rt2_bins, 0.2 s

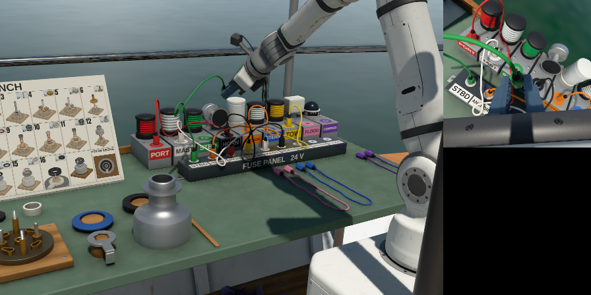R 714 70 1087, 74 19 -64, 52 -77 37, 16. Camera -517 771 1429, 82 -46 -34, -48 -88 3

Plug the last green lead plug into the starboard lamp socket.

0 149 128 114 160 149 130 254
